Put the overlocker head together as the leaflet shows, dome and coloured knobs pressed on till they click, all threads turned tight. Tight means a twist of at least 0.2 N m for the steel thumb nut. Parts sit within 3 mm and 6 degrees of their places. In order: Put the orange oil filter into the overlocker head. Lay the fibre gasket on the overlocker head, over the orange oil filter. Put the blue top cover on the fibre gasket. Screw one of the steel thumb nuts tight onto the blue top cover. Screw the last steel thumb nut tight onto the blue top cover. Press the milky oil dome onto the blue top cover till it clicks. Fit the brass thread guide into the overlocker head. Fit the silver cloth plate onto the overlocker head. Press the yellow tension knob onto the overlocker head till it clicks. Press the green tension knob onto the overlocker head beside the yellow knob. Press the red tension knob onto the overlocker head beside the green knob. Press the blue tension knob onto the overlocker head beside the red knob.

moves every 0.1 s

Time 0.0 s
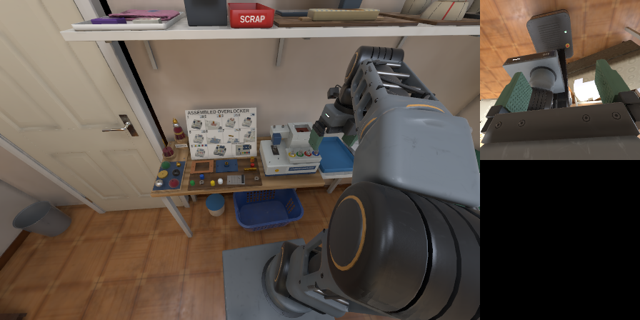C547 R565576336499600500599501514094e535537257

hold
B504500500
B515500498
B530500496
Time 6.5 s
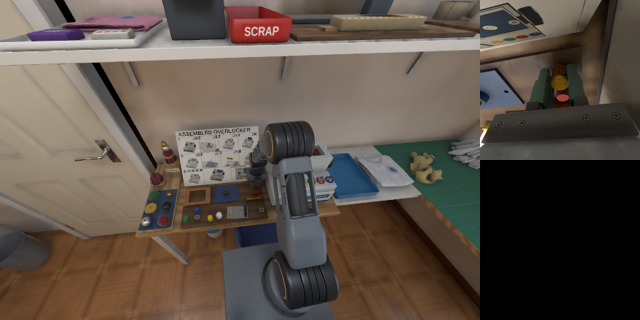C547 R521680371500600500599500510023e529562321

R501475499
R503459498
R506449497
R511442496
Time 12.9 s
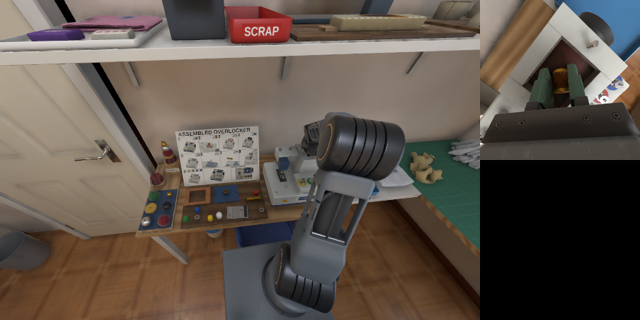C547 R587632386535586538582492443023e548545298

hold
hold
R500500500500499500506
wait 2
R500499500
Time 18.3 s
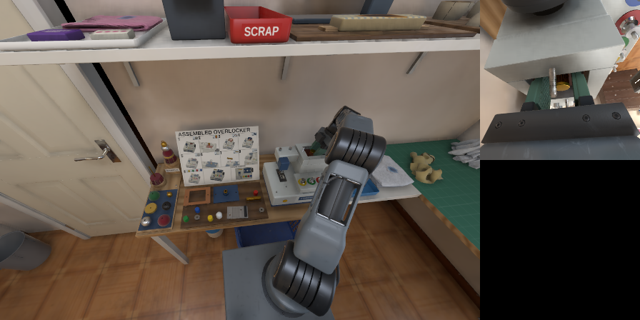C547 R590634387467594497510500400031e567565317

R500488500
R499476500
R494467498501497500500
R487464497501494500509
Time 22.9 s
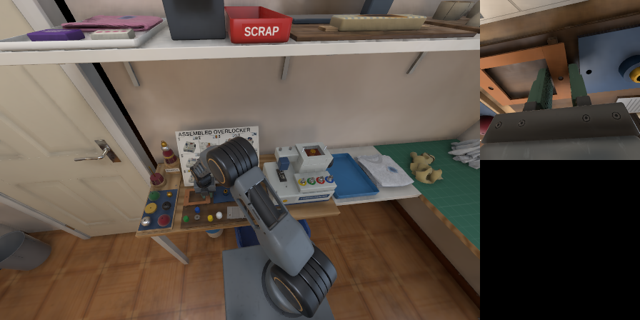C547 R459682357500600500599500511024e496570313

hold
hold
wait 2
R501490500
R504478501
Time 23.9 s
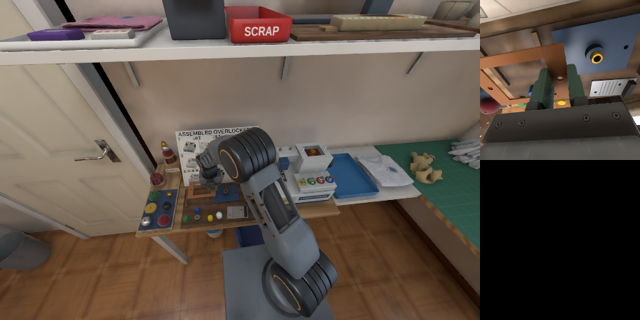C547 R469666360499600500599501511023e506559309

R552465511
R553466511
R553468511499500499500
R554469512
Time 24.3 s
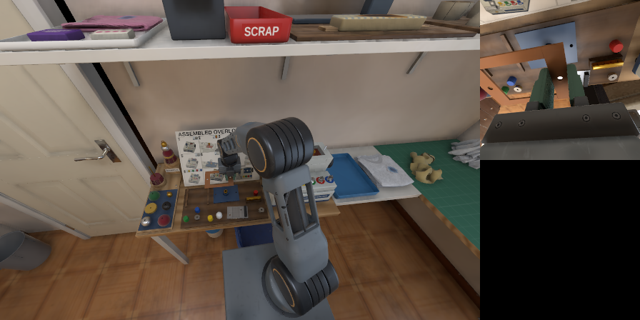C547 R492652364499600500599501511023e520549304

R554470512
R555470512
R556471512
R556471512
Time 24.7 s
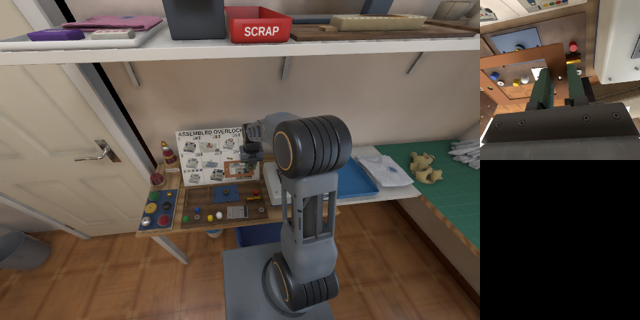C547 R515639369499600500599501511023e530545299

R556472513
R556473513
R557474513500501499500
R557474513
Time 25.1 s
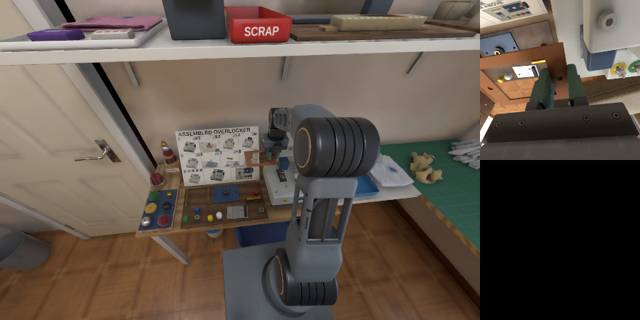C547 R539627374499600500599501511023e538543297

R557475512
R557477512
R557479513
R558481513
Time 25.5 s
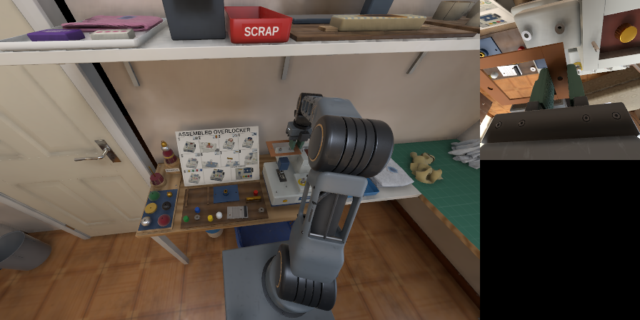C547 R563617380500600500599500511023e545545300

R559483513
R559487513
R555495512
R550503511
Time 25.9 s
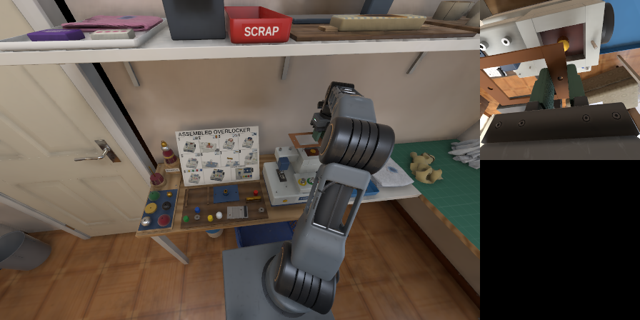C547 R588611385500600500599500511023e556552307

R538514508
R525523506499500500500
R512524503
R504520501
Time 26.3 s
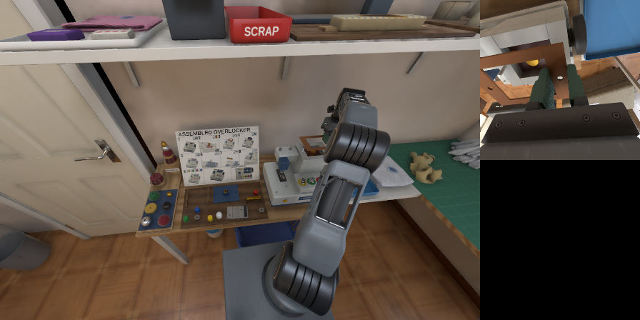C547 R600619388499600499599501511023e562559313

R500510500
hold
hold
R500500500
hold
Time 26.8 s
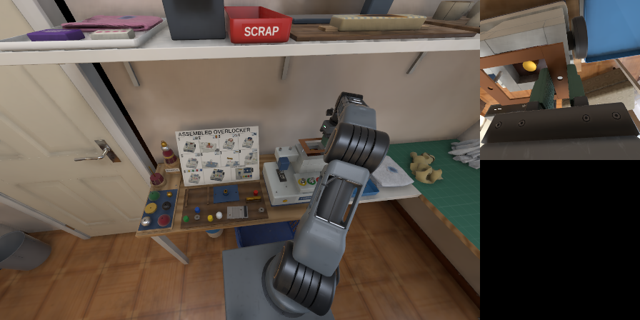C547 R600622388500600499599500511023e563559313

R500502500501501500500
R500503501502501499500
R500503500
R500504500
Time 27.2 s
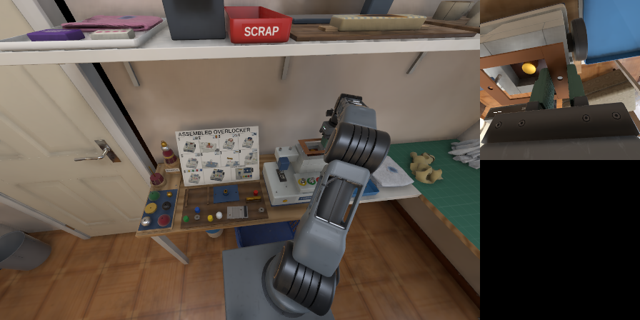C547 R600623388501600501600499510023e562559313

R500505500
R500506500
R500505500
R500505500
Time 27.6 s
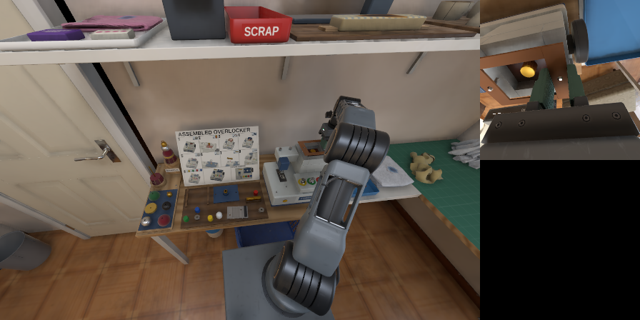C547 R601625388501600501600499510023e563559313

R500505500
R500506500
R500506500
R500505500
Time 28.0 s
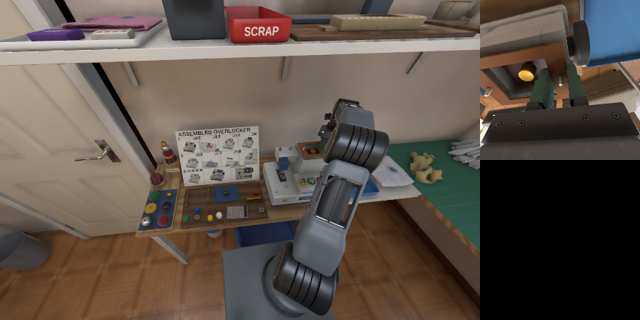C547 R601628388501600501600499510023e563560314

R500505500
R500505500
R500505500
R500505500
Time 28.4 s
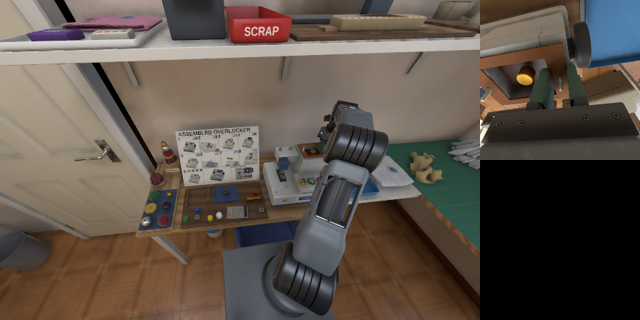C547 R601630388501600501600499510023e563560314

R500505500
R500506500
hold
R500500500500500500500
hold
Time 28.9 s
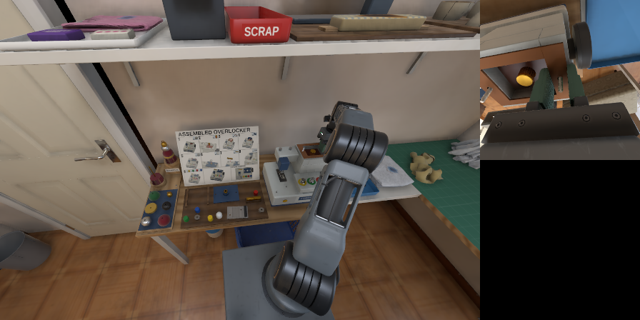C547 R601630388500600501600500510023e563560314

hold
hold
hold
hold
R500500500500500500511
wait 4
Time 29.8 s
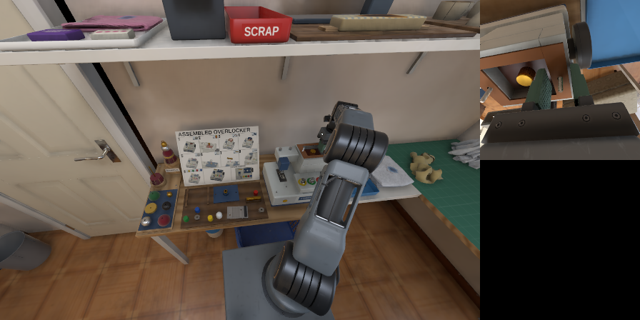C547 R600630388500600501600500510034e563560314

hold
hold
hold
R500489500
R499477499
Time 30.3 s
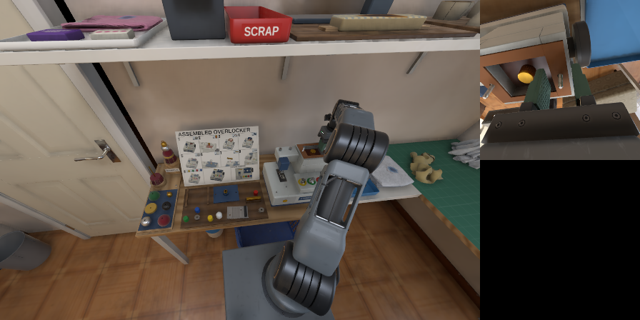C547 R600627388500600501600500510034e563560314

R493472495
R485474490500500499515
R470481482
R455487474500500500500
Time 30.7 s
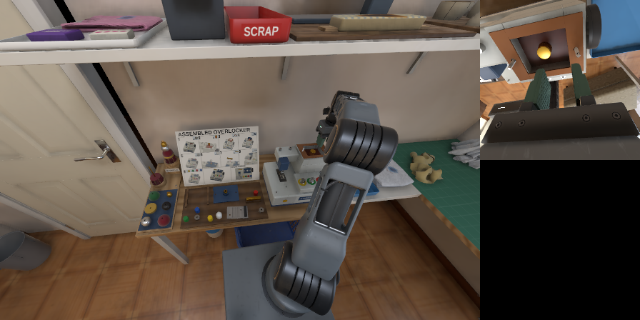C547 R591618382501600501600499510035e558553307

R446495471
R442502472
R440508474
R441511476
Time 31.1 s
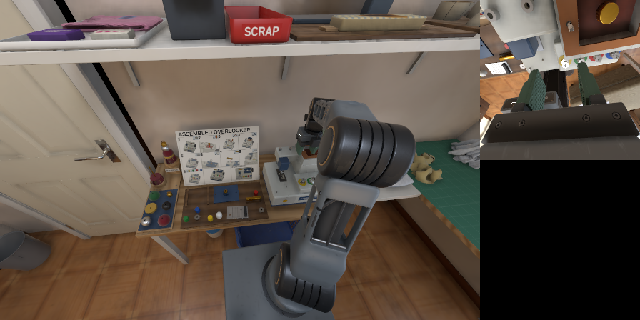C547 R566619370501600502600499510049e546542293

R441515479
R440518482
R439521484
R440523486500499501500
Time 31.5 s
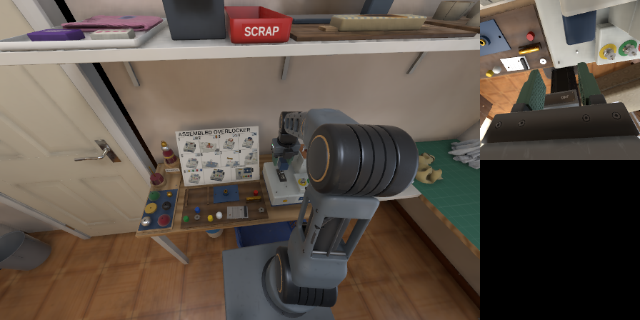C547 R541627362501600501600499510049e539539286

R441527489
R442528492
R441531494
R442533496
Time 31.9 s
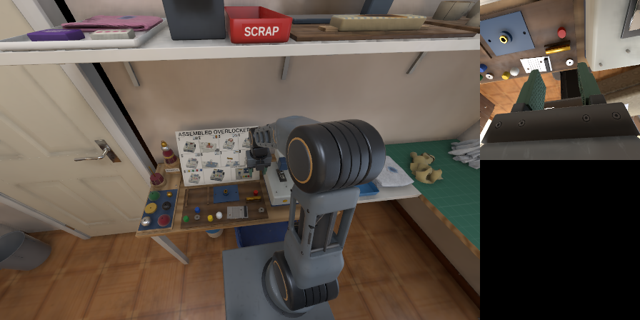C547 R516639359501600501599499510049e532541289

R444536498
R445538500
R447540502
R451542504
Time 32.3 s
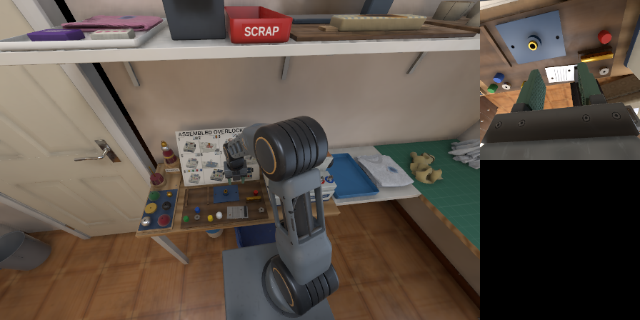C547 R493655359501600501599499510049e521547300

R460541505
R471538504
R483531503
R492523502
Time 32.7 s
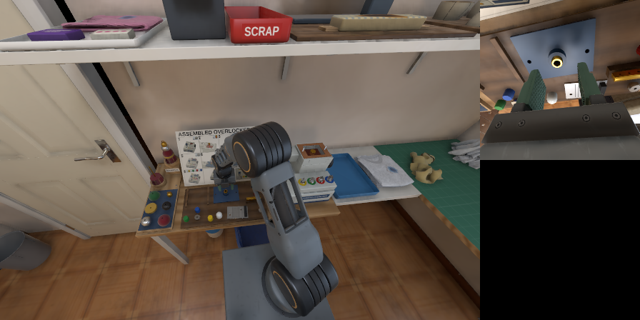C547 R483670360501600501599499510049e511556310

R498512501
R500504501
hold
hold
R499509500499499500500
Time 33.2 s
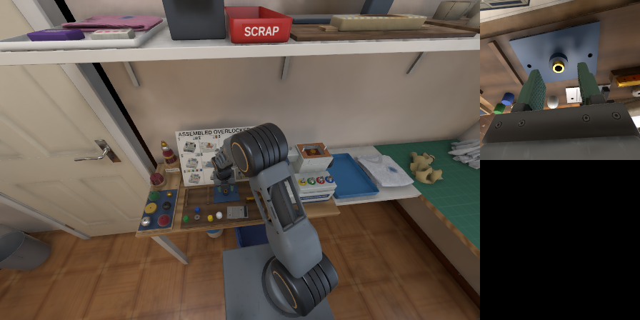C547 R482672360501600501599499510049e510558311

R498517499499499501500
R498520499
R499518499
R500514500
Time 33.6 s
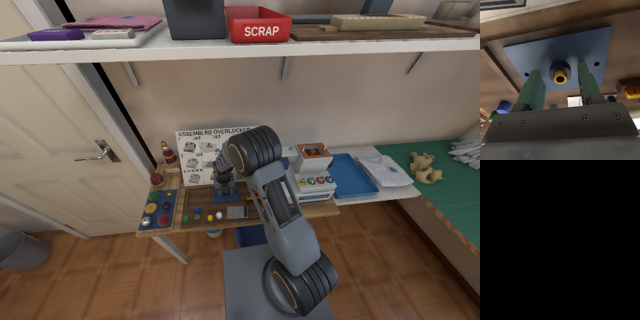C547 R482680360500600500599500511049e508563315

R500511500
R500506500
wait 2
R500500500500500500460
R500500500500500500460
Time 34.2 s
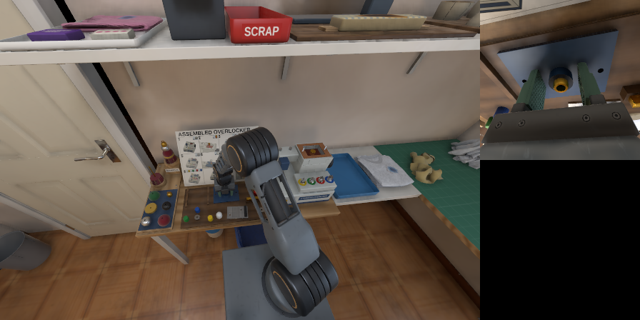C547 R482683360500600500599500511049e507564316

R500500500500500500460
hold
hold
R501500500500500500461
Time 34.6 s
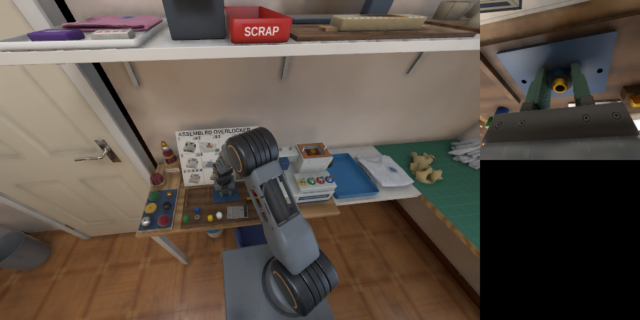C547 R482683360500600500599500511032e507564316

hold
hold
hold
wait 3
R500489500
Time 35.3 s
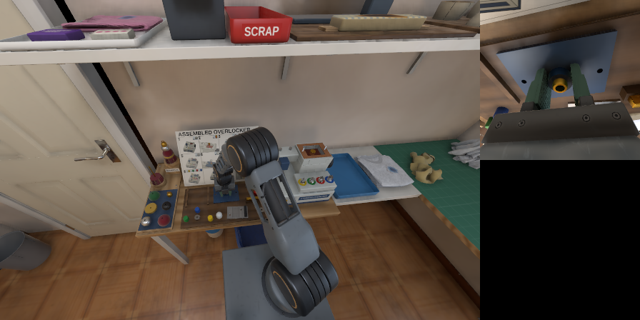C547 R482682360500600500599500511032e507564316

R500476500
R503460501
R507449502
R514443504
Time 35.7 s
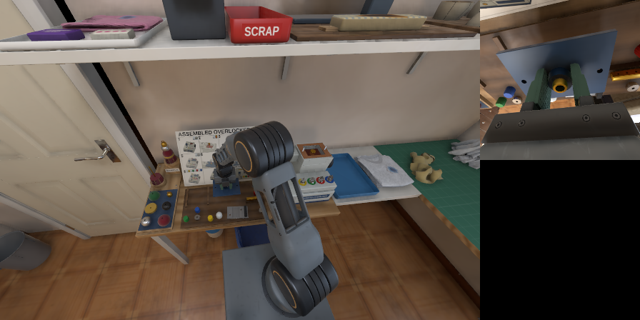C547 R484664360500600500599500511032e512556309

R521443505
R530446507
R536449509
R542455511
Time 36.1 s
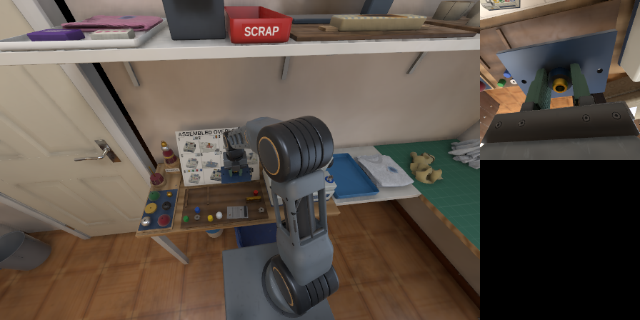C547 R497642364499600500599501511032e523546299

R547459512
R551463513
R552468513
R554472514
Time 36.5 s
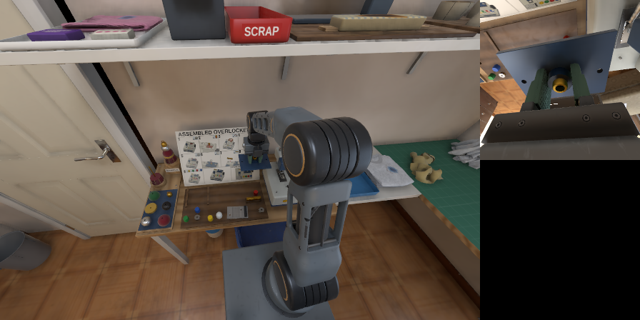C547 R519627369499600500599501511032e532542293

R555474515500501499500
R557477515
R558480515
R559483515
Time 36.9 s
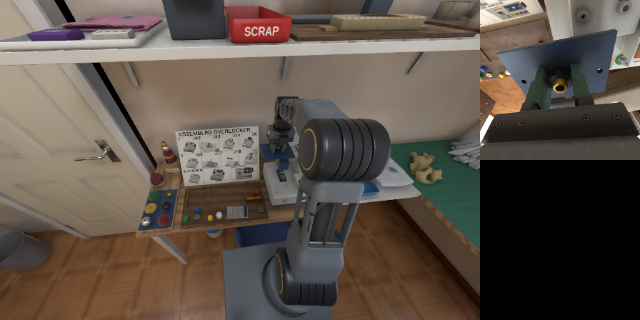C547 R543618375499600500599501511032e538542294

R560485515
R560488516
R560490516499500499500
R559494515
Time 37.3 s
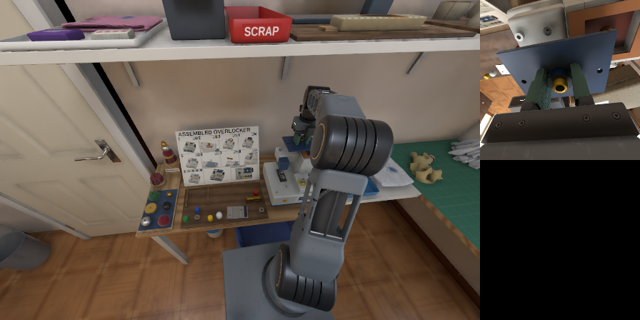C547 R569613382500600499599500511032e546546301

R555499514
R546506512
R535512509
R519516505
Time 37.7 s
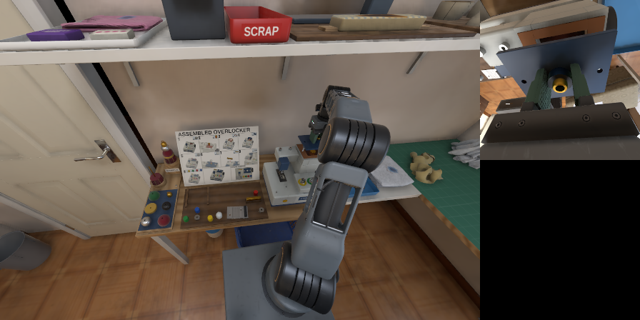C547 R586616386500600499599500511032e555552308

R507516502
R501510500
hold
R500499500
hold
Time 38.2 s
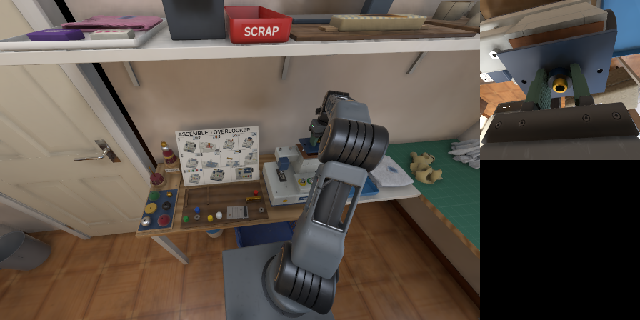C547 R587620386500600499599500511032e556554310

hold
R500501500501500501500
R500502500502501501500
R500503500
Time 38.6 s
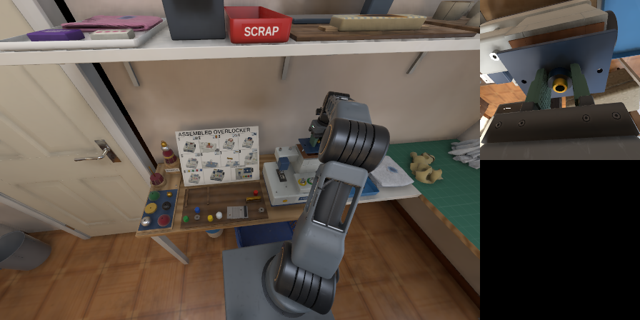C547 R587621386500600501600500510032e556553309

R500504500
R499505500
R500505500
R500504500
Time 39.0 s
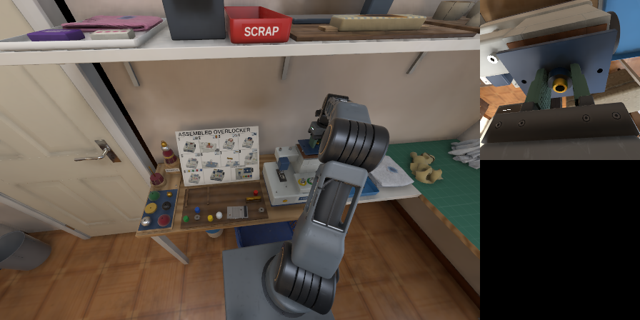C547 R587623386499600501600501510032e556554310

R500505500
R500504500
R500504500
R500505500
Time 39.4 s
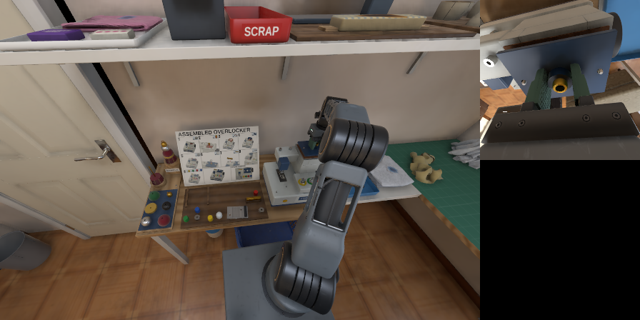C547 R587625386499600501600500510032e556554310

R500505500
R499504500
R499504500
R500505500
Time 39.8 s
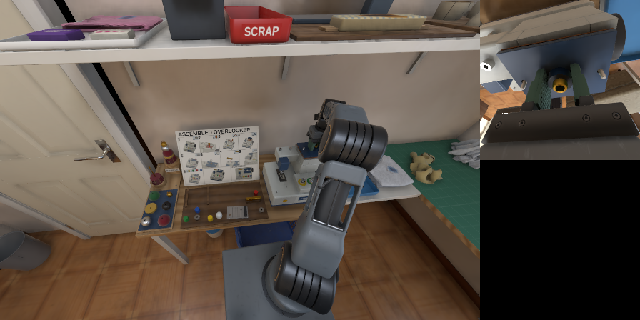C547 R587627386500600501600500510032e556554310

R500505500
R500505500
R500499500
hold
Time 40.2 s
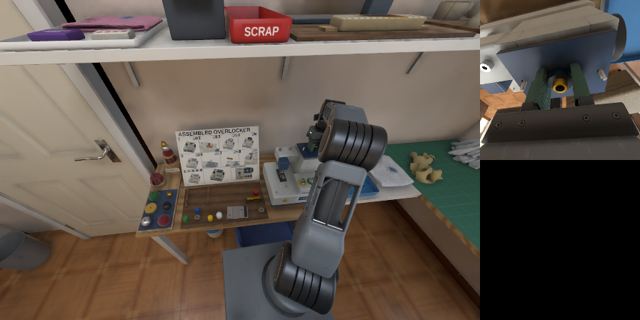C547 R587628386500600501600500510032e556555310

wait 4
R500499500500500500512
R500500500
hold
hold
hold
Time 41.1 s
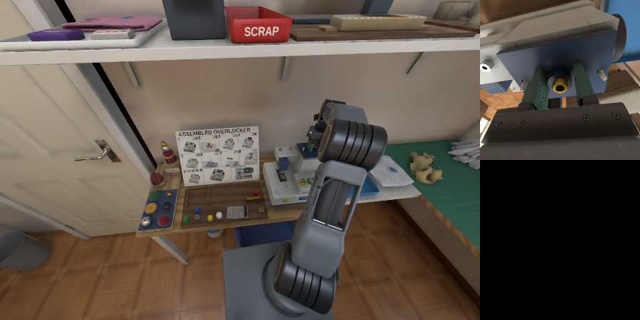C547 R587628387500600501600500510043e557555310

hold
hold
hold
R500489500
R499477499
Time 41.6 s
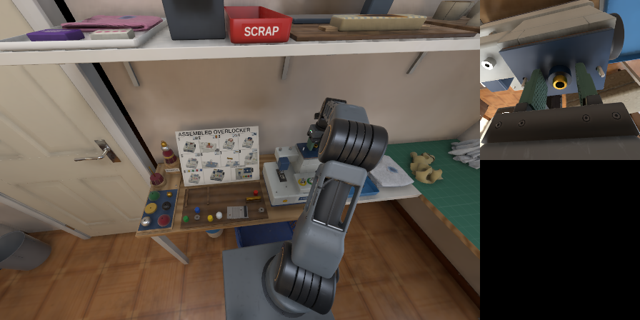C547 R587625386500600501600500510044e556554310

R493472494
R485475488500499500497
R471482478
R459490468499499500500
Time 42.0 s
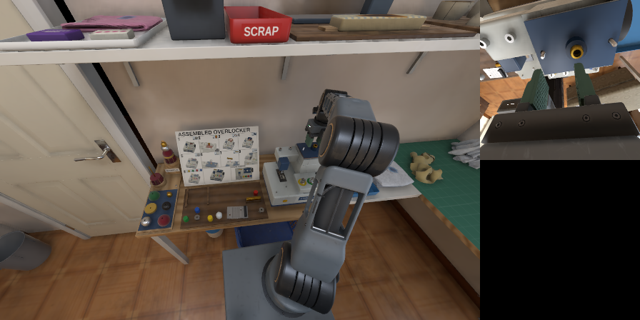C547 R578616379500600501599500511041e552548303

R452498462499498500500
R451505462500498500500
R452511462500498500500
R451516461499498501500
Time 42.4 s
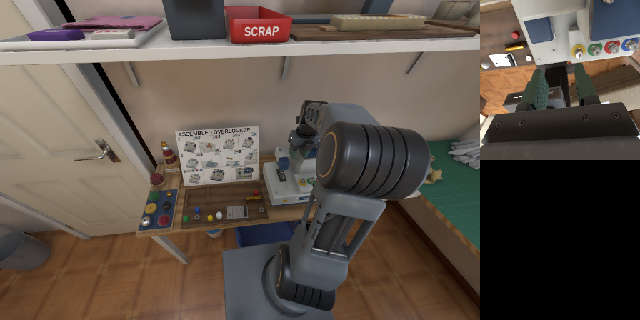C547 R557618363500600501599500514041e542540286

R452522462499498501500
R454528464499498500500
R457534466500497500500
R461539469500497501500
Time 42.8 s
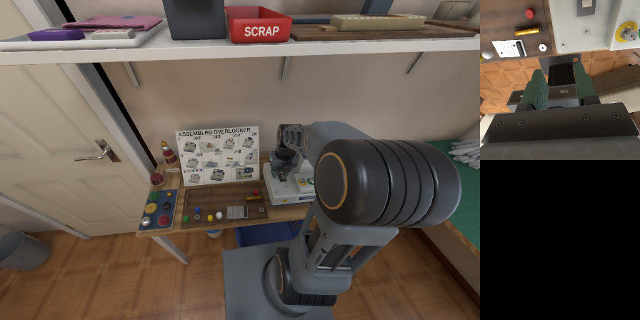C547 R538631348500600501598500517041e538537275

R466546473499498501500
R471552478499498500500
R477556484500498500500
R483558488500498501500
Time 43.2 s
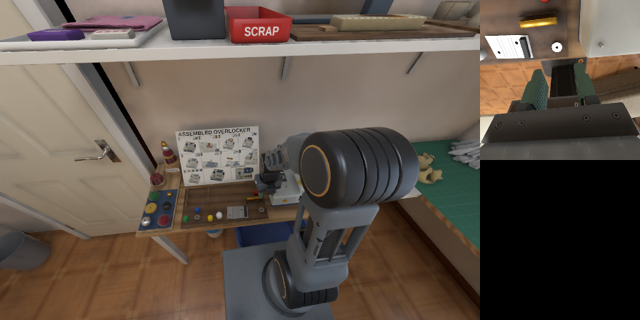C547 R527653339501600500598499520041e535538282

R490554493
R495547496
R498534498500499500500
R500523499
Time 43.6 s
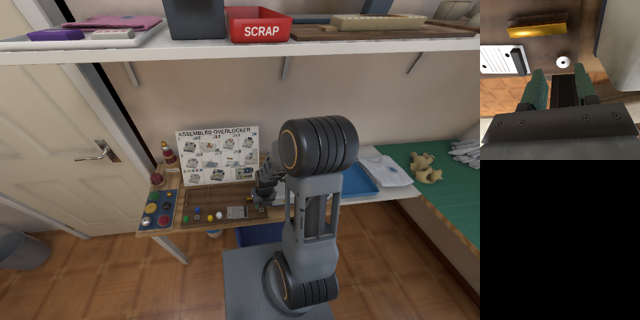C547 R525671337500600500598500521041e531545299

R500512500
hold
hold
hold
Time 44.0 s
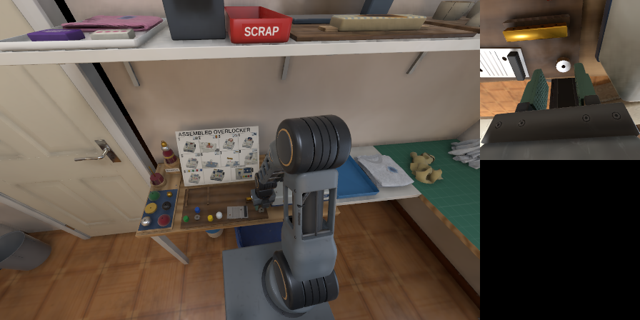C547 R525673337500600500598500521041e531546302

R502501499500507500500
R504503497500515500500
R504504497500518500500
R503505498500518500500
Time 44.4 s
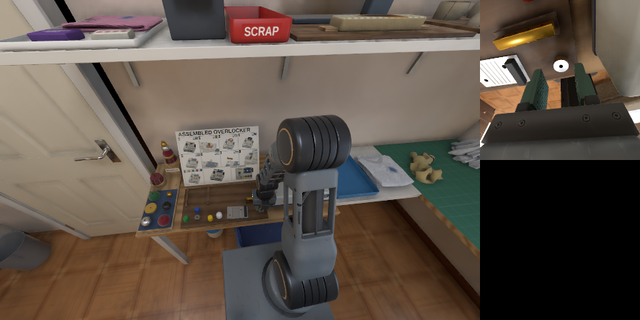C547 R526674336500600500600500501041e531547302

R501505499500517500500
R500505500500517500500
R500505500501518500500
R500507500501517500500
